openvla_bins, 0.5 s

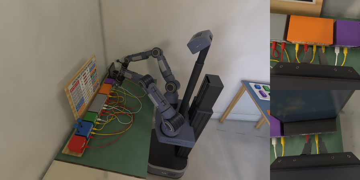R -172 -173 1600, -45 63 63, 18 -63 76, 21. L -214 -20 1402, -53 59 61, 18 -63 76, 21. Base. Camera 988, 4 -76 -65

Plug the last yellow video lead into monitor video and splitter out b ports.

136 146 74 129 125 132 139 126 175 48 128 128 129 139 128 128 128
